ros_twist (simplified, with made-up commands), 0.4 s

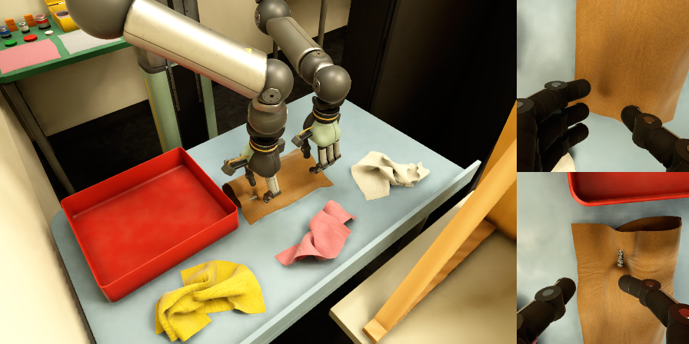R 505 -103 89, -14 -1 -99, -99 0 14, 38, tips 0 -34 145, 23 100 131, 0 22 147, -23 98 133. L 510 73 84, -10 -1 -100, -100 -1 10, 28, tips 0 26 145, 23 -20 146, 0 -20 146, -23 -20 146. Base. Camera 974 -440 714, -58 41 -70, 60 80 -2

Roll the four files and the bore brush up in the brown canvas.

right_twist: {linear: {x: 0.019, y: -0.003, z: -0.009}, angular: {x: 0.01, y: 0.07, z: 0.00}}
right_gripper: {position: 0.027}
right_thumb: {thumb_x: 0.000, thumb_y: 0.004, thumb_z: 0.000}
right_index: {index_x: 0.000, index_y: -0.003, index_z: 0.002}
right_middle: {middle_x: 0.000, middle_y: 0.000, middle_z: 0.000}
right_ring: {ring_x: 0.000, ring_y: -0.001, ring_z: 0.001}
left_twist: {linear: {x: 0.023, y: -0.001, z: -0.011}, angular: {x: 0.00, y: 0.04, z: -0.02}}
left_gripper: {position: 0.025}
left_thumb: {thumb_x: 0.000, thumb_y: -0.008, thumb_z: -0.001}
left_index: {index_x: 0.000, index_y: 0.000, index_z: 0.000}
left_middle: {middle_x: 0.000, middle_y: 0.000, middle_z: 0.000}
left_ring: {ring_x: 0.000, ring_y: 0.000, ring_z: 0.000}
cmd_vel: {linear: {x: 0.000, y: 0.000}, angular: {z: 0.000}}
